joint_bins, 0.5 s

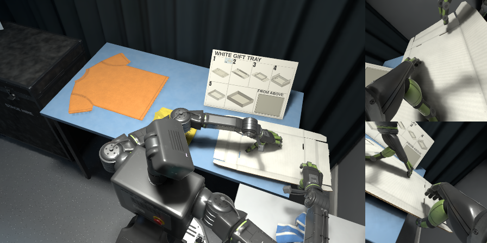R joints 67 111 -76 116 108 -18 -16, 411 -472 841, 41 8 -91, 89 17 41, 69, tips 15 5 124, 21 90 125, 4 89 125, -12 90 122, -27 92 108. L joints 90 -22 -89 49 -107 55 -154, 500 -283 797, 2 -1 -100, -65 76 -2, 96, tips 15 37 106, 21 -130 107, 4 -130 107, -13 -131 105, -31 -125 83. Torso joints 232. Base. Camera -324 -269 1892, 56 29 -78, 48 -88 1

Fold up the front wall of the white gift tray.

128 128 128 128 128 128 128 137 128 128 128 128 128 128 128 128 128 128 128 128 128 128 128 128 128 128 128 128 128 128 255 128 130 126 128 128 128 126 120 127 128 128 128 128 128 128 128 128 128 128
